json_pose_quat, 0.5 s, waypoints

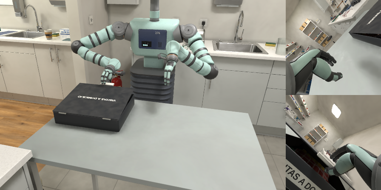R 443 -216 116, 73 -1 -68, 68 -1 73, 29, tips 13 18 105, 18 59 106, 4 59 105. L 462 141 162, 17 0 -98, -98 2 -17, 33, tips 13 -17 105, 18 -62 105, 4 -62 105. Base. Camera 1542 219 598, -89 -17 -43, -19 98 1
{"right": {"position": [0.443, -0.216, 0.116], "rotation": [0.283, 0.653, 0.644, 0.280], "gripper": 0.029, "thumb": [0.013, 0.018, 0.105], "index": [0.018, 0.059, 0.106], "middle": [0.004, 0.059, 0.105]}, "left": {"position": [0.462, 0.141, 0.162], "rotation": [0.061, -0.698, 0.711, -0.062], "gripper": 0.033, "thumb": [0.013, -0.017, 0.105], "index": [0.018, -0.062, 0.105], "middle": [0.004, -0.062, 0.105]}, "base": [0.000, 0.000, 0.000]}

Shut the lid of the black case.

{"right": {"position": [0.442, -0.215, 0.085], "rotation": [0.282, 0.653, 0.644, 0.281], "gripper": 0.026, "thumb": [0.014, 0.020, 0.105]}, "left": {"position": [0.463, 0.141, 0.162], "rotation": [0.059, -0.699, 0.710, -0.065], "thumb": [0.012, -0.016, 0.105], "middle": [0.003, -0.062, 0.105]}}
